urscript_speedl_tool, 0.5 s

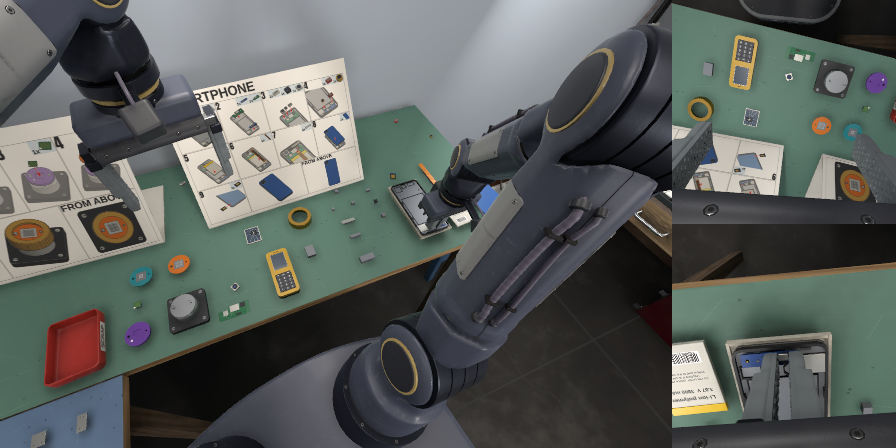R 228 597 425, -5 99 13, -93 0 -37, 8. L -201 301 280, 0 100 0, -87 0 -50, 110. Base. Camera 639, 0 82 58, 100 0 0

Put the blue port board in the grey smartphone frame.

speedl(in_tool([-0.001, 0.001, 0.000, 0.00, -0.01, 0.00]), a=5) # right
rq_move(220) # right
speedl(in_tool([0.000, 0.000, 0.000, 0.00, 0.00, 0.00]), a=5) # left
rq_move(0) # left
set_base([0.000, 0.000, 0.000])
